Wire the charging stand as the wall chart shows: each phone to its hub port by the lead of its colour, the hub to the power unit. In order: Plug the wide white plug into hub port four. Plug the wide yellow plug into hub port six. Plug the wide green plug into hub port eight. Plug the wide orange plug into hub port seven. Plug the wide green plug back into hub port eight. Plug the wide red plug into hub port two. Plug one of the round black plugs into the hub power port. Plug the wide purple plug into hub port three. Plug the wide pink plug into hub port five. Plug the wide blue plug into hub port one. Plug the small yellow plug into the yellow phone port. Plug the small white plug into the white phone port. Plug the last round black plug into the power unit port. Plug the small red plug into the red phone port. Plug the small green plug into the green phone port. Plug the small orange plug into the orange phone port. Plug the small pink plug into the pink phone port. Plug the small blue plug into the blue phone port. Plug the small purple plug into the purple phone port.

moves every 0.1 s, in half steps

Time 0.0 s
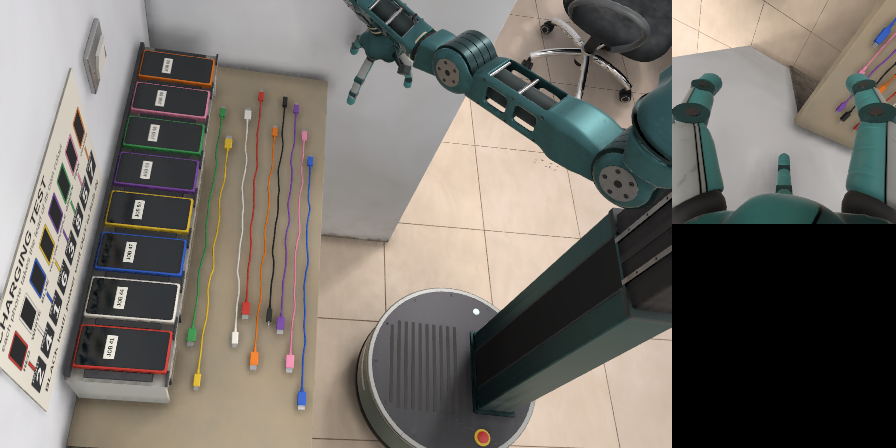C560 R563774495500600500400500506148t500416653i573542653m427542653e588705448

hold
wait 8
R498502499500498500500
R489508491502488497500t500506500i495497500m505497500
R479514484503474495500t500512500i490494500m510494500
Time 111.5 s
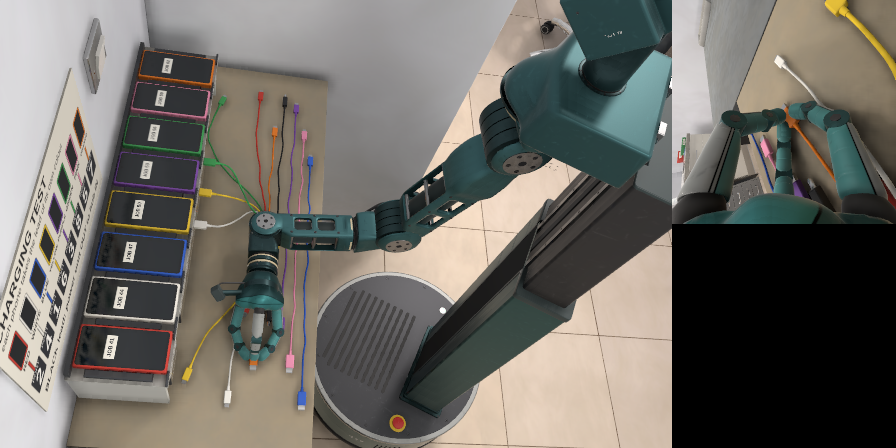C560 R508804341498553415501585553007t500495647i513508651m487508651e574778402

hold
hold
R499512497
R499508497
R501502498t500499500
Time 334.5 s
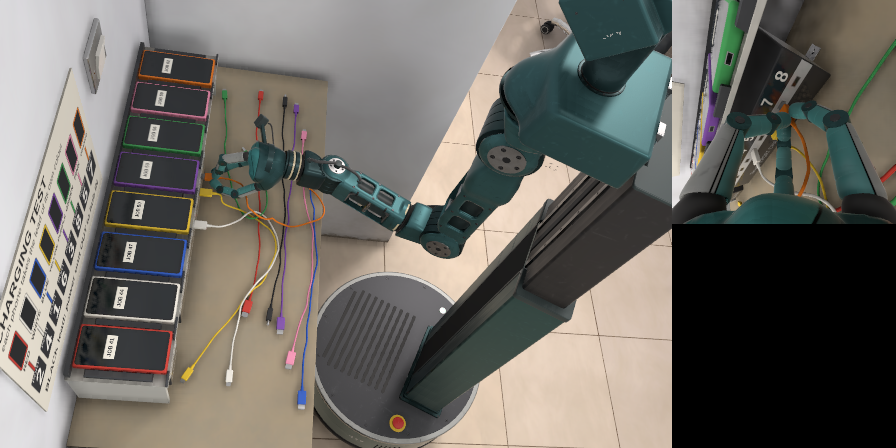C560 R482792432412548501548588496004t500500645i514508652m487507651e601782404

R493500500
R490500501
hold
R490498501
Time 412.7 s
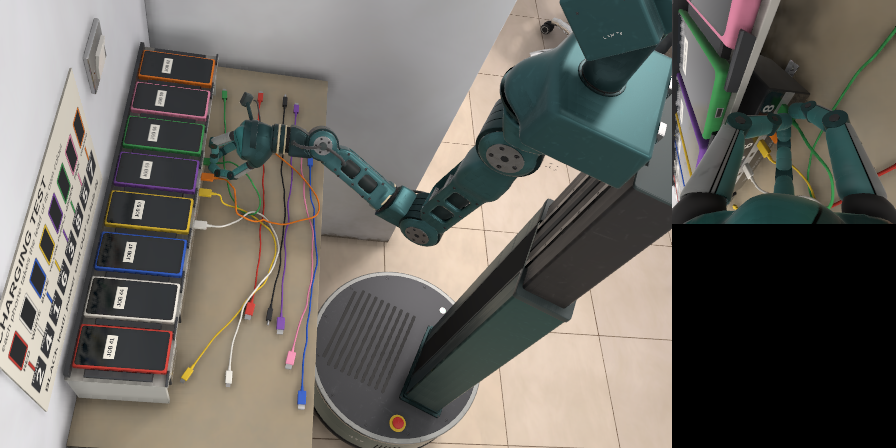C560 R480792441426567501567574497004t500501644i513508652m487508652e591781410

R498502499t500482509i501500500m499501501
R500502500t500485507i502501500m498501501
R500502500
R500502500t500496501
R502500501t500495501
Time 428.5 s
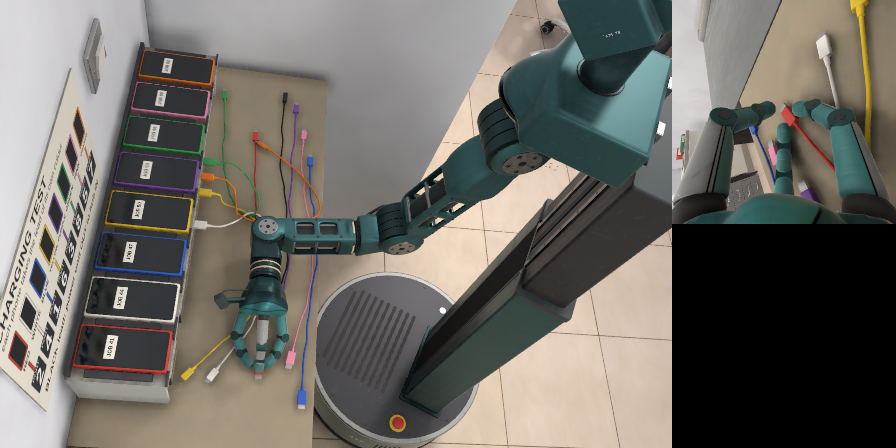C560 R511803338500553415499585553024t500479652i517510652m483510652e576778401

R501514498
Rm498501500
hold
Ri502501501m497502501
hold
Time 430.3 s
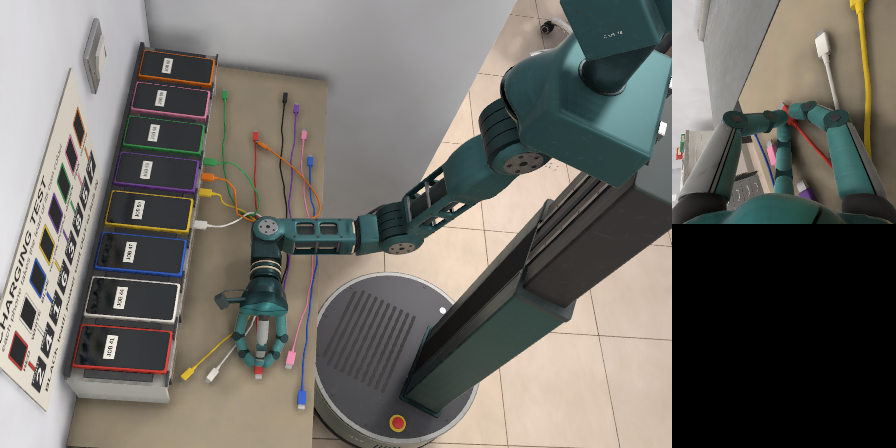C560 R511804338500553415499585553007t500496646i513508652m487508651e575778401

R501498498
R501494498
R501490498
R500480500t500499500
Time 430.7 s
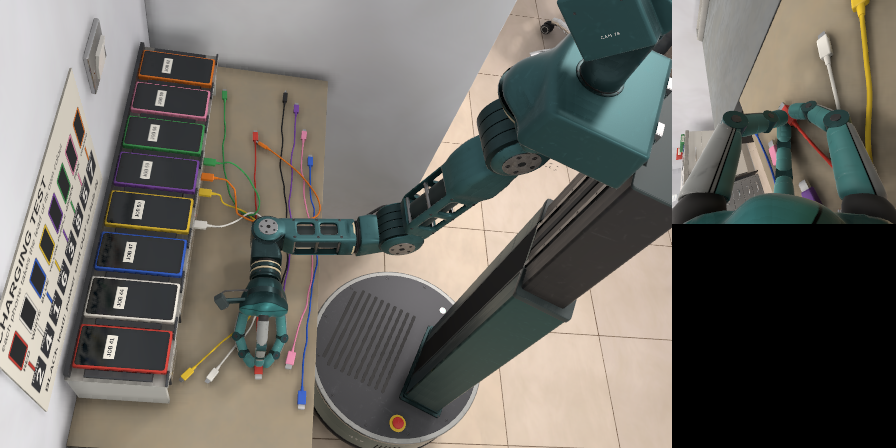C560 R511803338501554416499584554007t500496646i513508652m487508651e576778401

R500466500
R500466500
R500482500
hold
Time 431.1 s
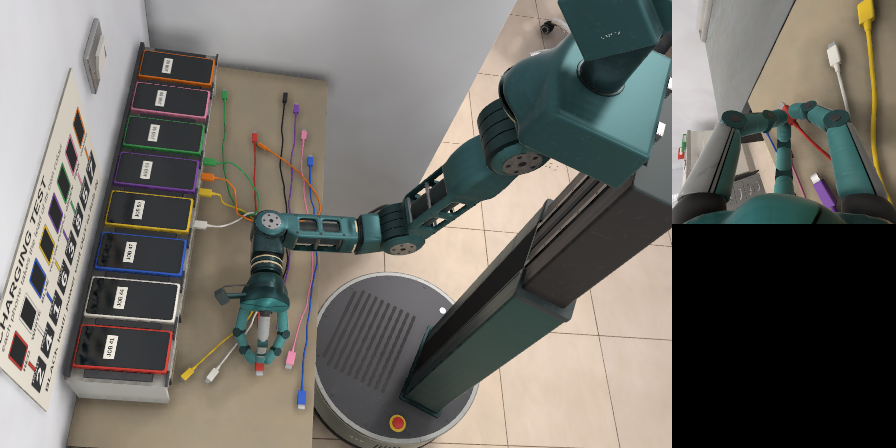C560 R511797338501554416499584554007t500495646i513508652m487508651e576778401

hold
hold
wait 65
R502490516497512501500
R507478533493526503500
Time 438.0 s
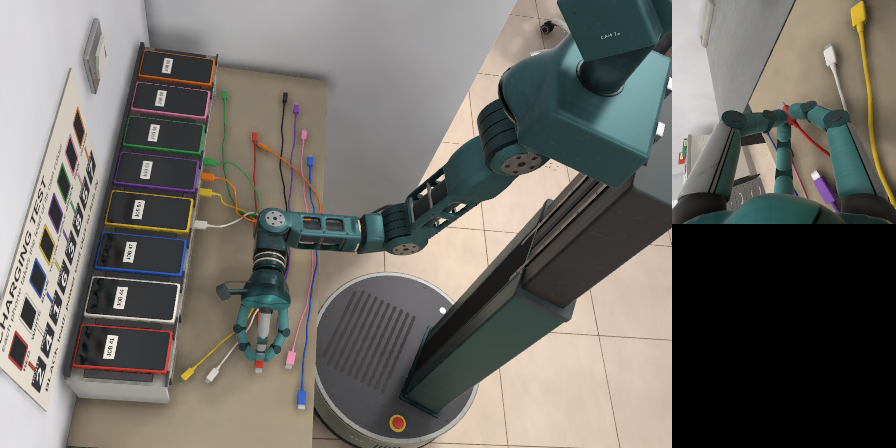C560 R511796340495553415502585553007t500495646i513508652m487508651e578779402

R510470551493540503500
R508466565493550503500
R505468570493556503500
R496472569493558503500
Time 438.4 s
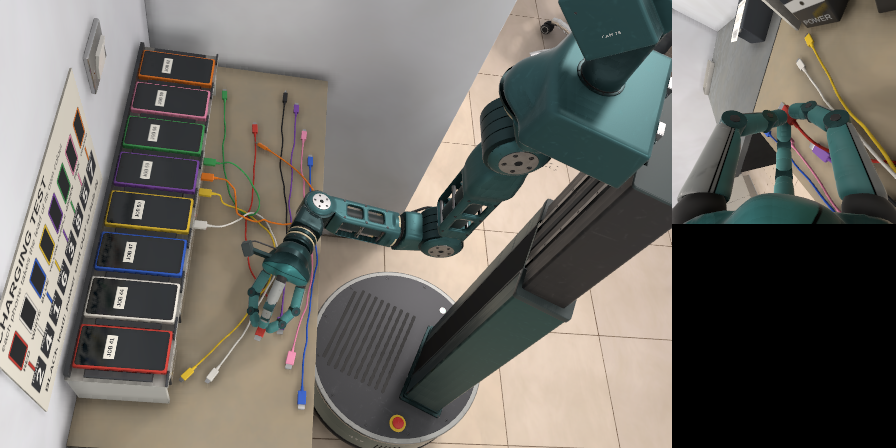C560 R511789354463549421519587545007t500495646i513508652m487508651e599782404

R486476567493560503500
R477482561493560503500
R467486555493558503500
R457490548495554504500
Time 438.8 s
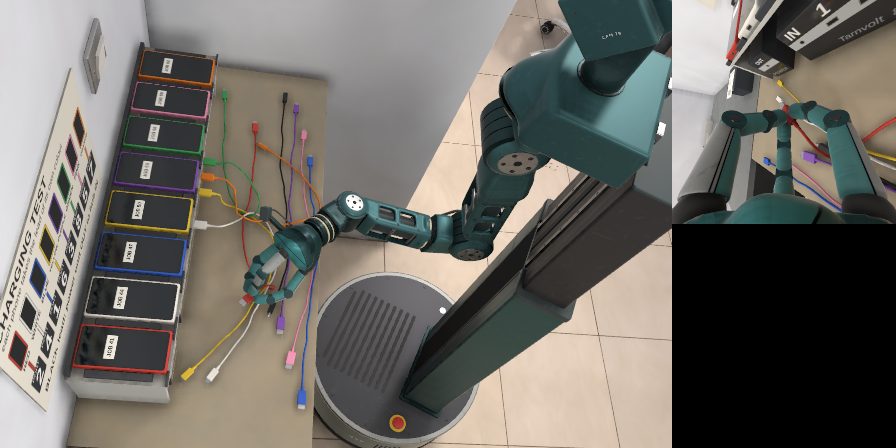C560 R504785367432544441533590529007t500495646i513508652m487508651e614782403

R455494540498550503500
R457498534499548502500
R460500529499546502500
R467502526498544499500
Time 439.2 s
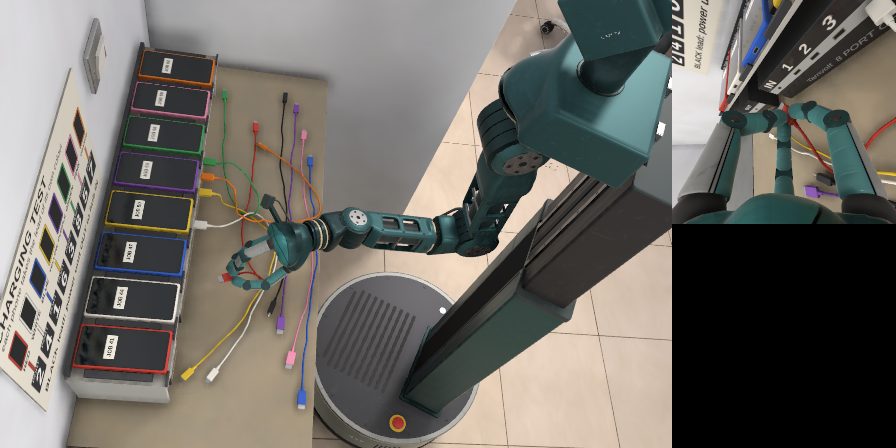C560 R495784375416543467540590515007t500495646i513508652m487508651e616781405

R475506524500538496500
R480506523502536494500
R480506523500536493500
R483508522501538491500
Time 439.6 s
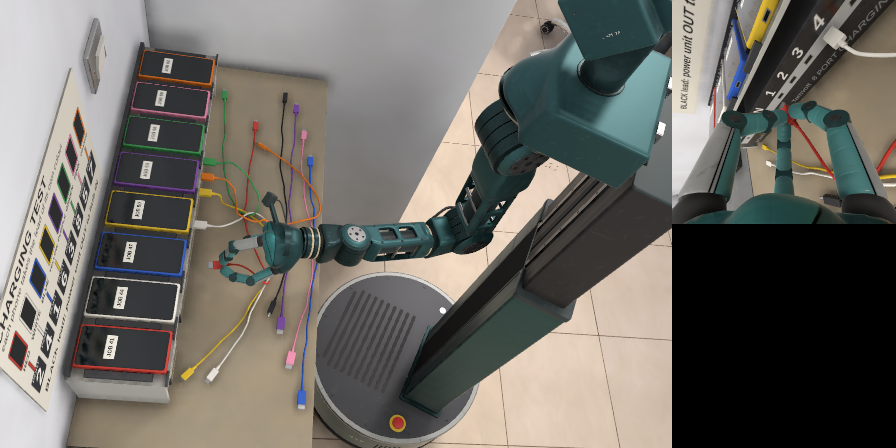C560 R491786381412547490547588504007t500495646i513508652m487508651e613782406

R487512520502536489500
R490516515501530487500
R484518511501518491500
R472522506500508496500
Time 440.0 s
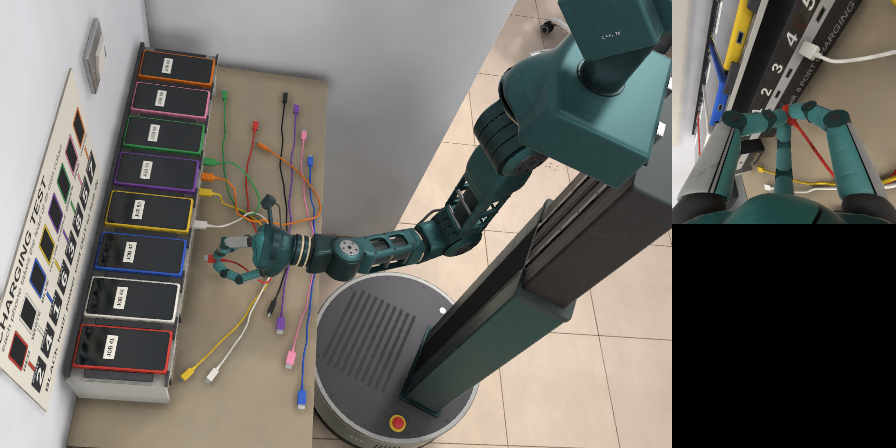C560 R487790384416553506553585496007t500495646i513508652m487508651e607782405

R475518503
R486508500
hold
hold
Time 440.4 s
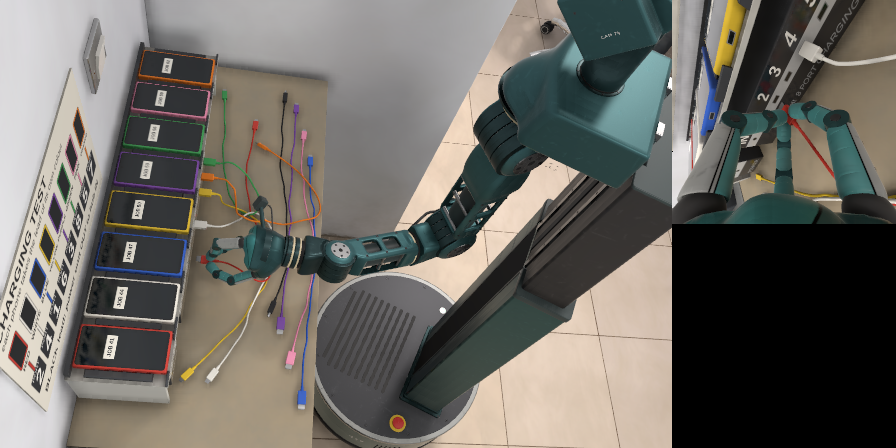C560 R485791384416554507553584495007t500495646i513508652m487508651e604782404

hold
hold
hold
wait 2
R493498500
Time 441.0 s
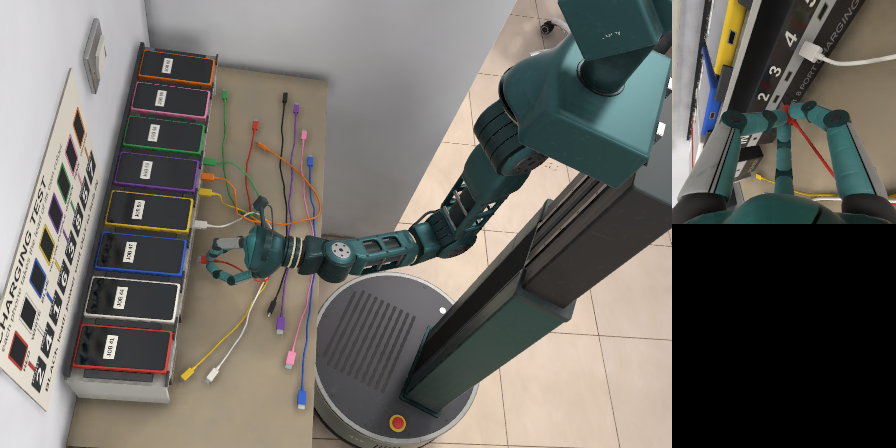C560 R485791384416554507553584495007t500495646i513508652m487508651e604782404

R486498500
R484500499
R488500500
R493500500
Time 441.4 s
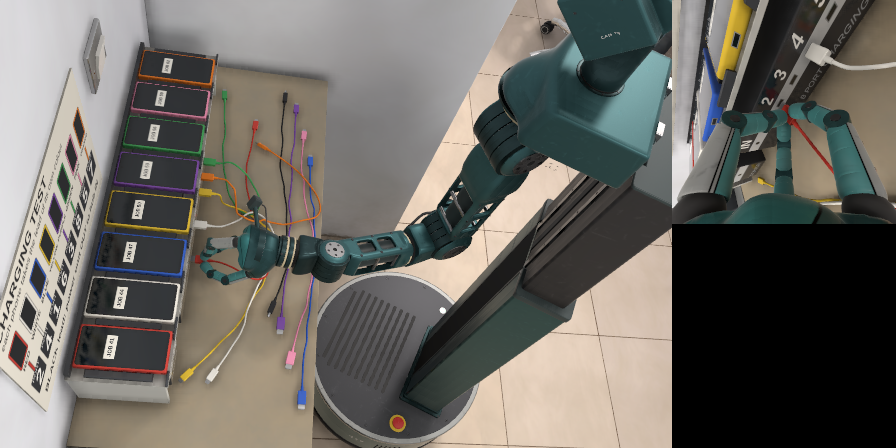C560 R482791384416554507553584495007t500495646i513508652m487508651e601782403

R493500500
R493500500
R493500500
R494500501
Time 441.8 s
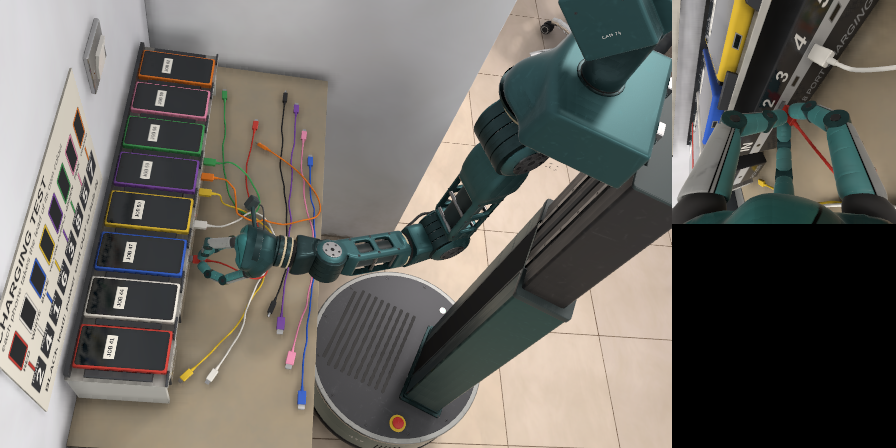C560 R481791384416554507553584495007t500495646i513508652m487508651e600782402

R494500501
hold
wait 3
R493500500
R490500501
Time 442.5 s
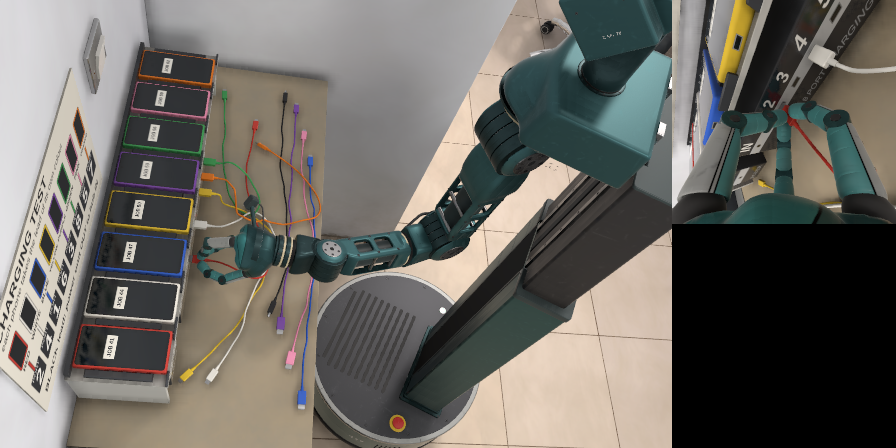C560 R480791384416554507553584495007t500495646i513508651m487508651e600782402

R490502501
R488502500
R486502500
R483502501
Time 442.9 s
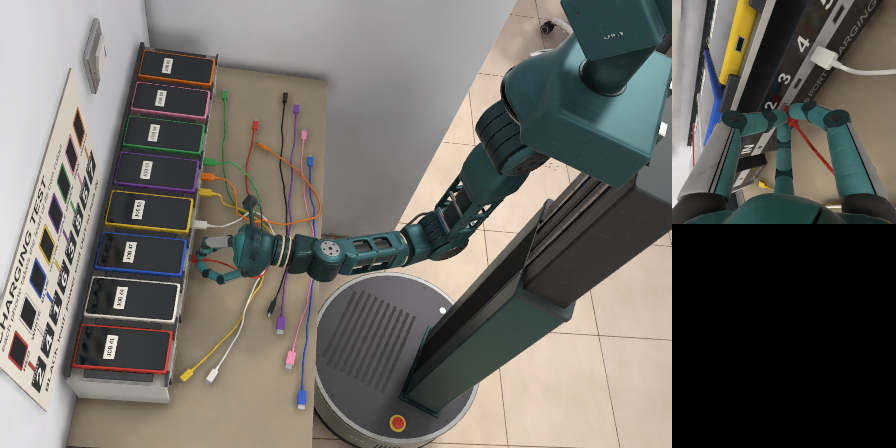C560 R480791384416554507554584495007t500495646i513508651m487508651e599782402

R483502501
R483502501
R483504501
R483504501
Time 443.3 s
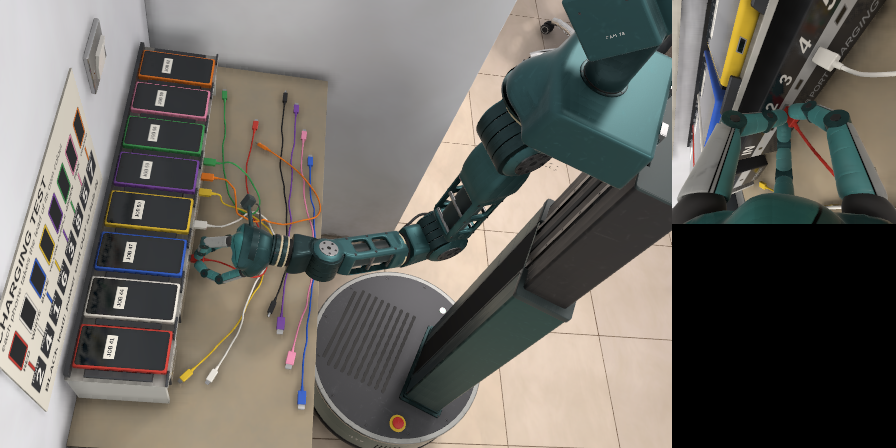C560 R479791384416554507554584495007t500495646i513508651m487508651e598782402

R486502500
R490502501
hold
hold
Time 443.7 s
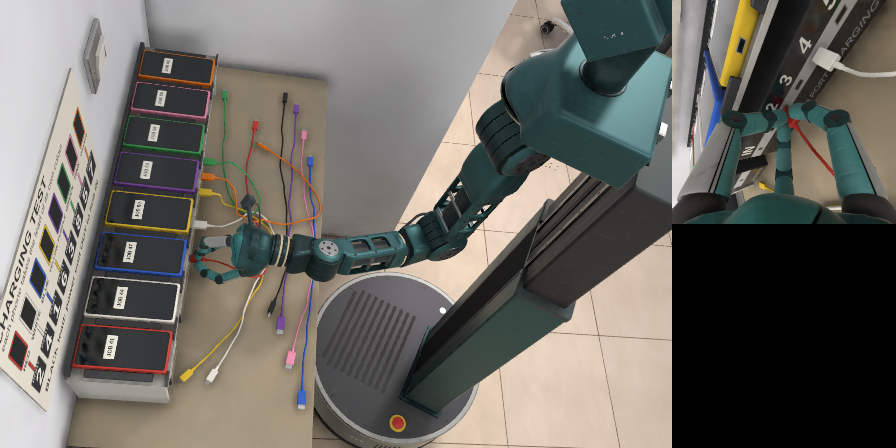C560 R479791384416554507554584495007t500495646i513508651m487508651e598782402

hold
hold
hold
hold
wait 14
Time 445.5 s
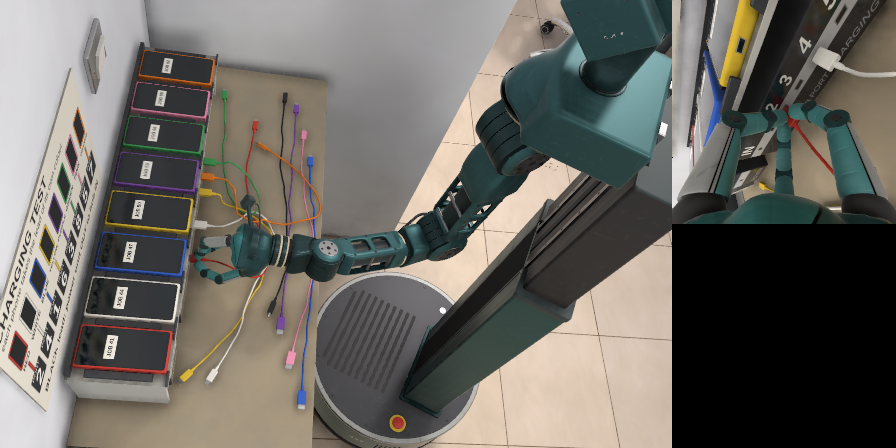C560 R479791384416554507554584495007t500495646i513508651m487508651e598782402

hold
R493502500
hold
hold
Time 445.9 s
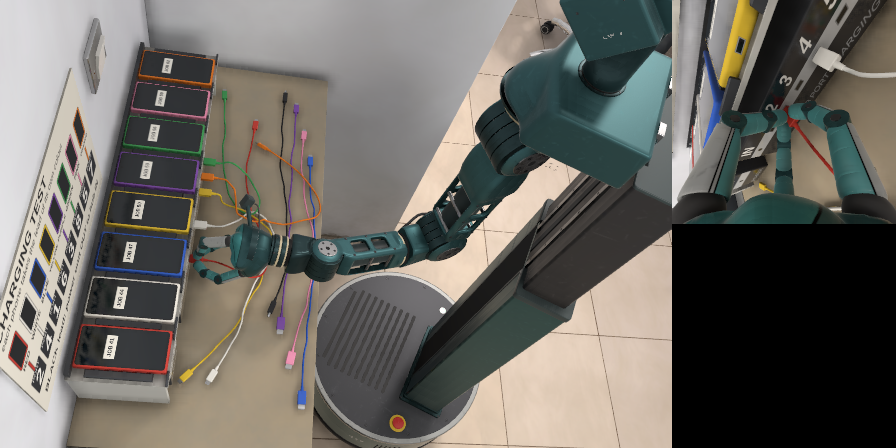C560 R478791384416554507554584495007t500495646i513508651m487508651e598782402

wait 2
Rt500499501i485492492m514492492
R496500500t500494503i492495496m508495496
R497500501t500489505i499500500m501500500
R498502499t500488505i502501501m498501501
R500502500i502501501m498501501
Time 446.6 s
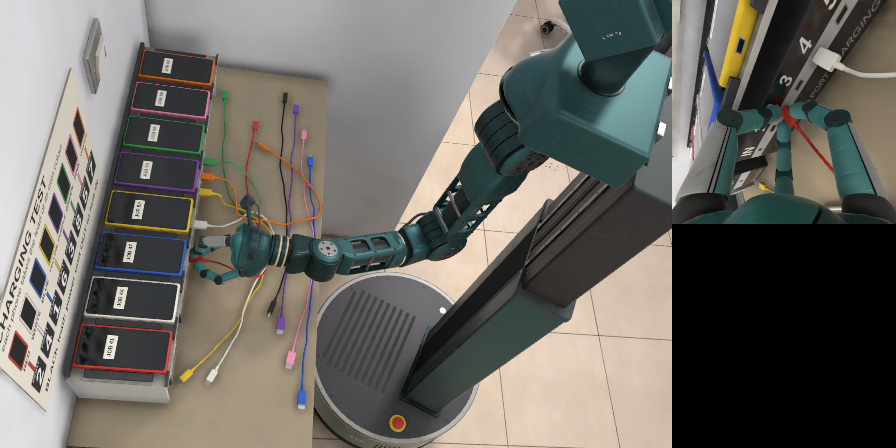C560 R479791384416554507553584495016t500486651i515508652m485509652e598782402

Ri502501501m499501501
R502500501
R503500499t500497502
R510502499500496500500
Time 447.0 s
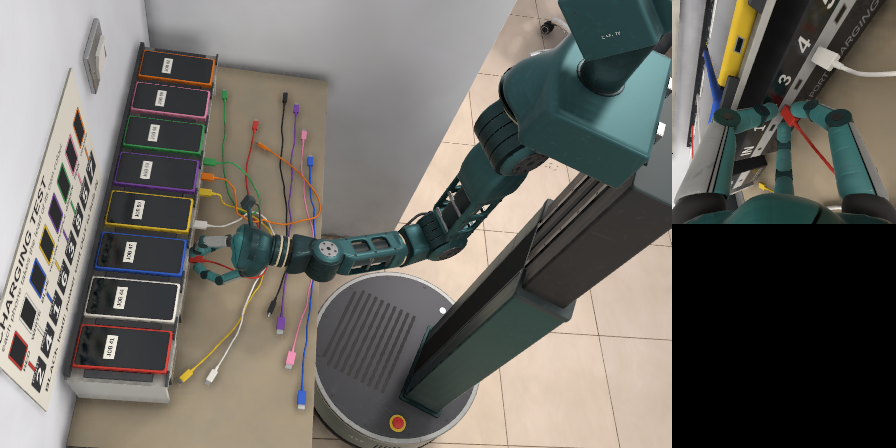C560 R479791384416554507553584495020t500483652i516509653m483510653e599782402

R519502500500494500500
R525504502500494500500
R523504501500492500500t500501500
R513506501
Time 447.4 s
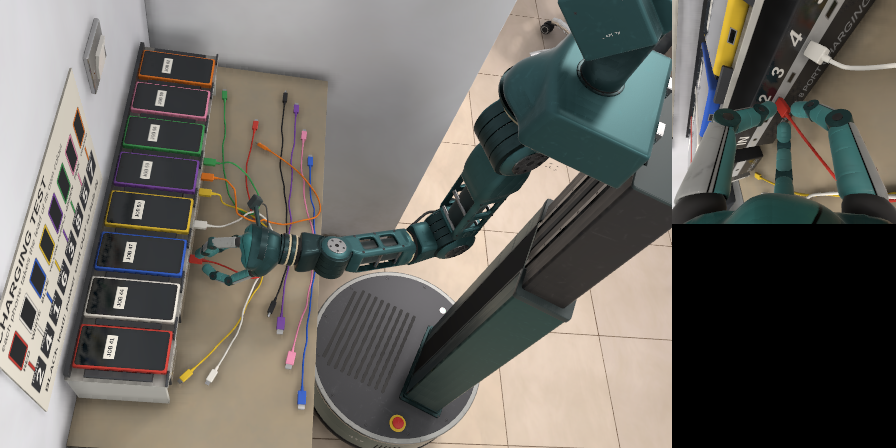C560 R483792384416554503554584498021t500481653i516509653m484509653e604782404

R504502500t500501499
hold
hold
hold
Rt500503500i497498500m503498500
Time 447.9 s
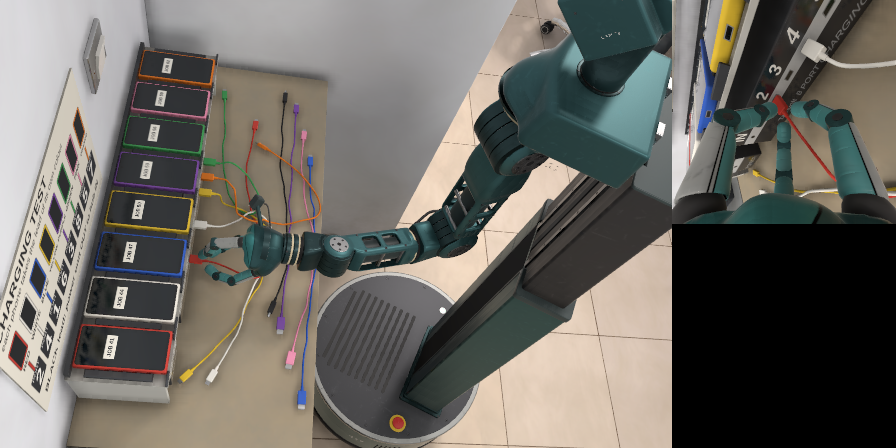C560 R484792384416554502554584498020t500482652i516509653m484509653e604782404

R499502502t500505500i495497500m505497500
R497502501502500501500
Rt500505500i495497499m505497499
R496500500t500504498i494497497m506497497
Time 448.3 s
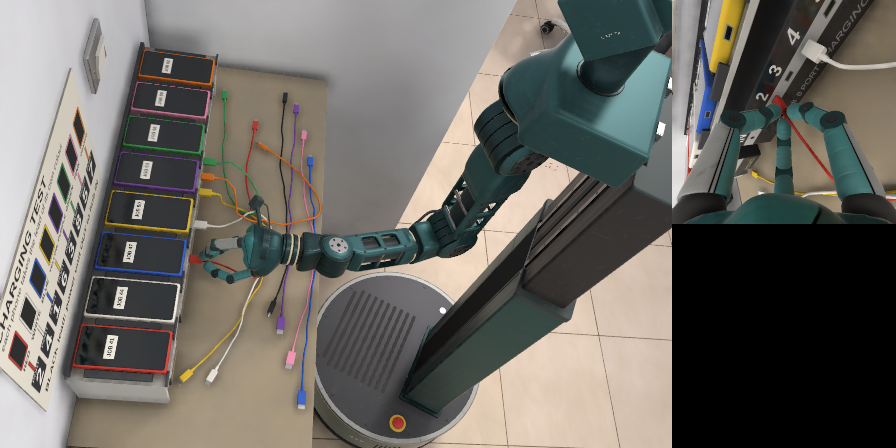C560 R484793384415553502553585499008t500488652i511506653m489506653e604782404

Rt500501500i498499500m502499500
R494500501t500503499i495497498m505497498
R493500500t500504499i494497497m506496497
R490500501t500505498i493496496m508496496
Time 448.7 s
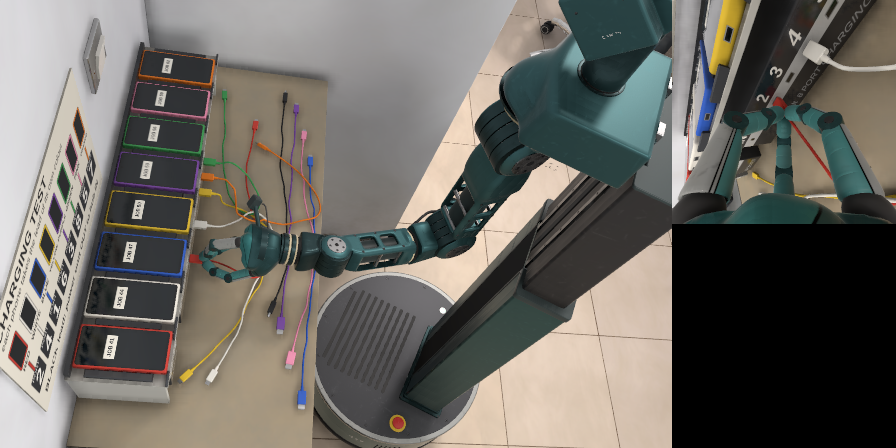C560 R483793384415553502553585499002t500492651i508505652m491505652e603782404

R488500500t500498501i501501501m499500501
R484500499
R481500500
hold
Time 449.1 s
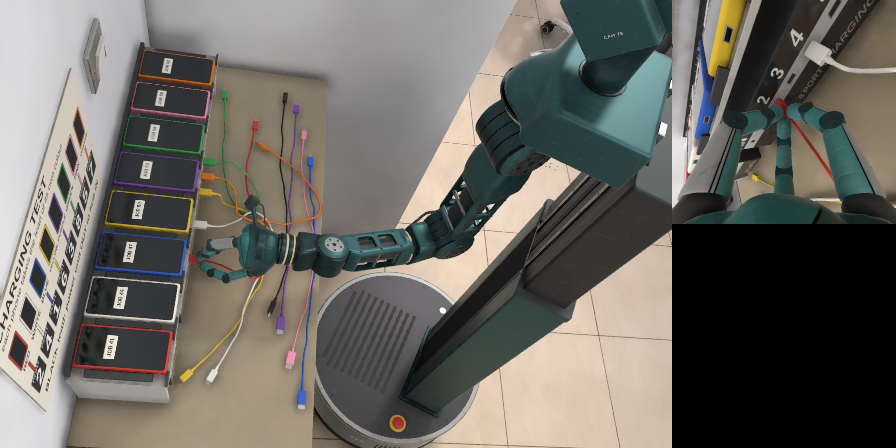C560 R482793384416554502554584499007t500489652i511506653m489506653e602782403

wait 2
Rm502499500
Ri498499500
R487500501
R486500500m503498499
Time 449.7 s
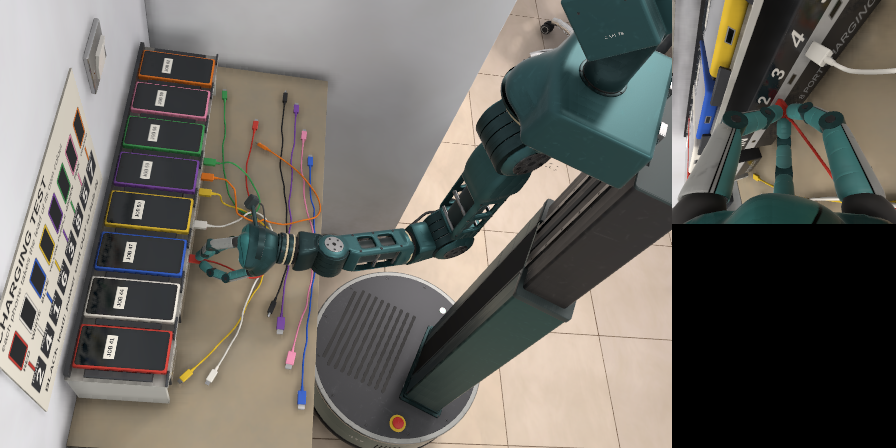C560 R482793384416554502554584499007t500489652i511506653m489506653e602782403

Ri497498499
R483500501
hold
hold
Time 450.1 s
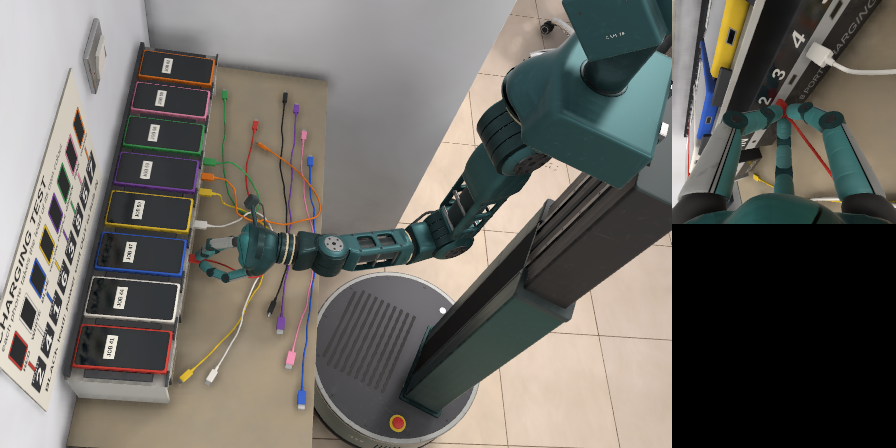C560 R482792384416554502554584499007t500489652i511506653m489506653e602782403

Rm504498499
Rt500498501m503498499
R488502500t500496501i500500499m500500499
R493502500t500496500
R497502501i501501499m499500499
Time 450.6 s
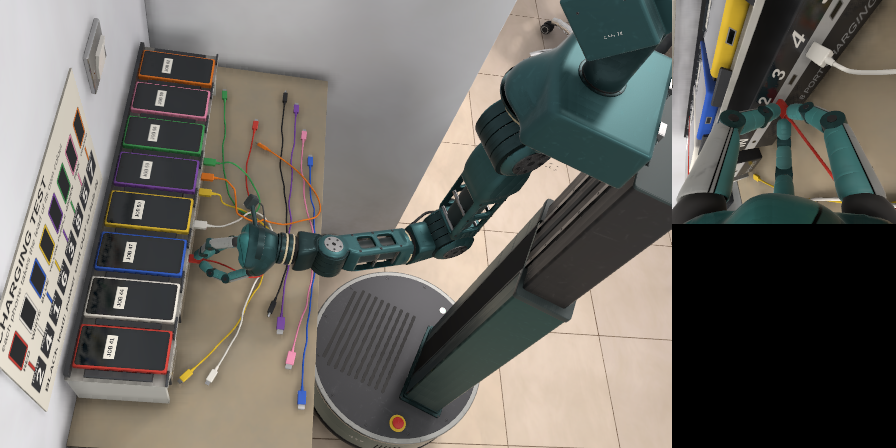C560 R481793384416553502553585499010t500486653i511506652m489506652e602782403

R503502499
R504500500i502501500m499501500
R504498500
R504492500
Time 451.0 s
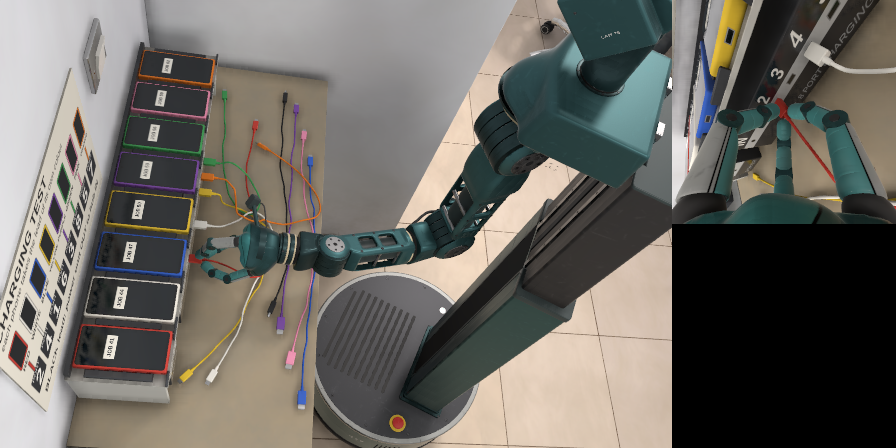C560 R482792384415553502553585499013t500485652i513507652m488507652e603782404

R506488499
R510482499
R514474500
R512476500
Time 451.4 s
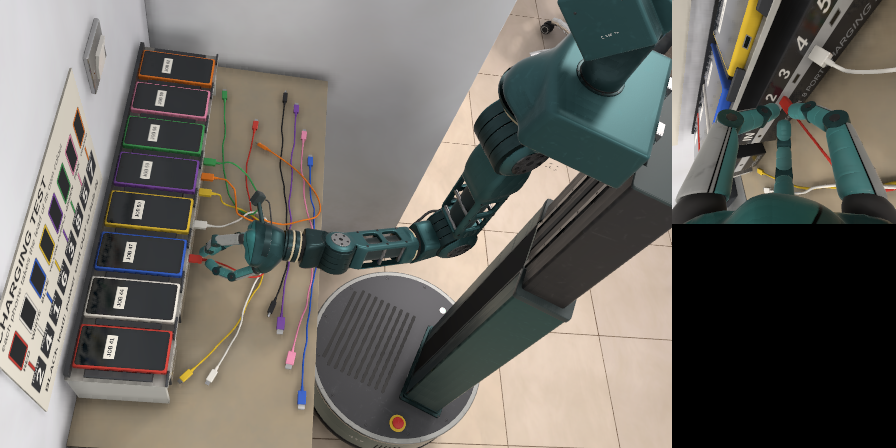C560 R485788384415553502553585499013t500485652i513507652m488507652e604782404

R507486500
hold
hold
R504496498500494504500t500498500i502501500m498501500
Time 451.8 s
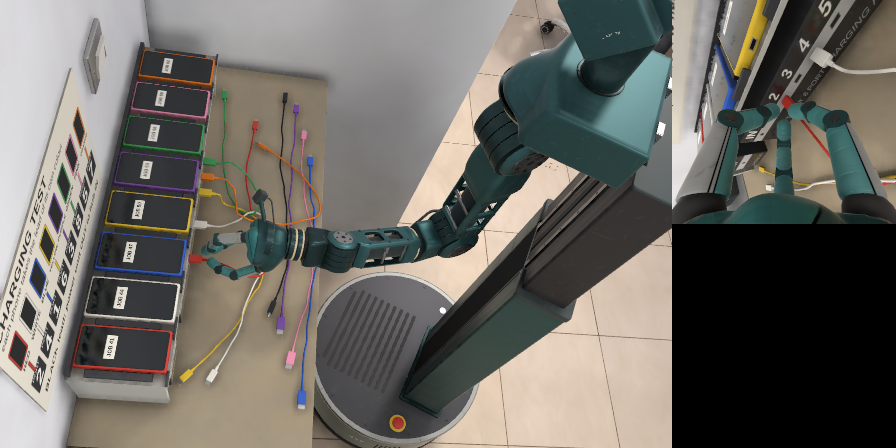C560 R485787384415553502553585499013t500485652i513507652m488507652e605782404

R509494494500488507500t500497500m497502500
R516492489502480511500
R521492485504474512500t500499500
R520496487503474509500
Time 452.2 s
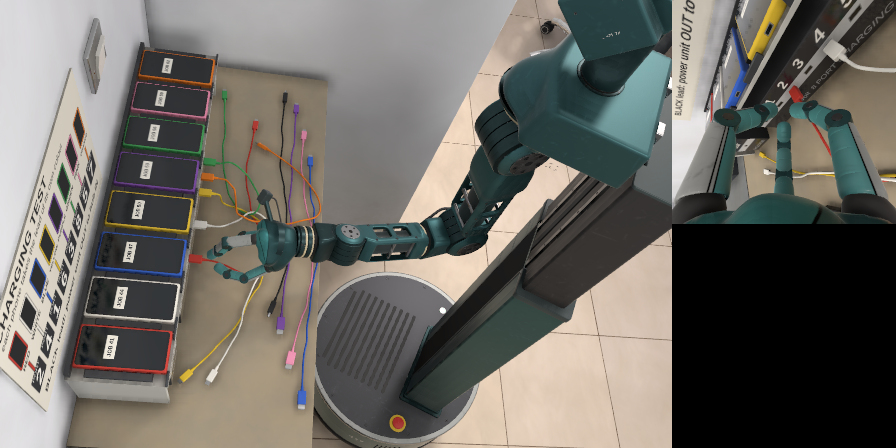C560 R489785381412547490546588509018t500482652i515508652m485509652e610782406

R516494489502480508500
R514496490501482506500
R514500490503482502500
R519500486506478502500
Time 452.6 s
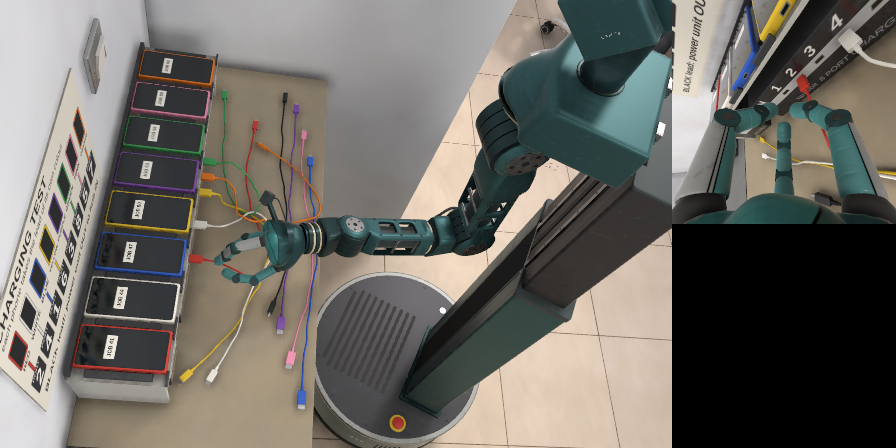C560 R492785378413544478541590517018t500482652i515509652m485509652e614782406

R527498480507468500500
R534500477511460498500
R535504475514456493500
R535508475515456488500
